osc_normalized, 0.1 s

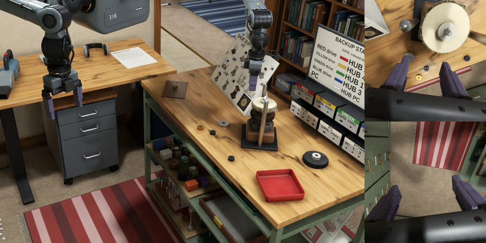R 300 -463 394, 0 0 -100, 0 100 0, 94. L 496 336 254, 0 0 -100, 56 -83 0, 56. Base. Camera 1325 -1101 1099, -54 64 -54, 75 66 3

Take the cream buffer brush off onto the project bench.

[0.000, 0.000, 0.000, 0.000, 0.000, 0.000, -1.00, 0.116, 0.007, -0.044, 0.000, 0.000, 0.000, -0.19, 0.000, 0.000, 0.000]
